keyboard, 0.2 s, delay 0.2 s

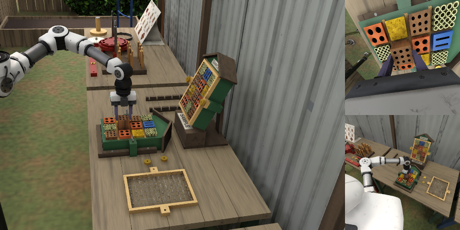R -175 838 1390, 0 100 -2, 97 1 23, 50. Base. Camera 1730, 3 51 86, 100 -6 0

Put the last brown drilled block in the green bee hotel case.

> f11 x8
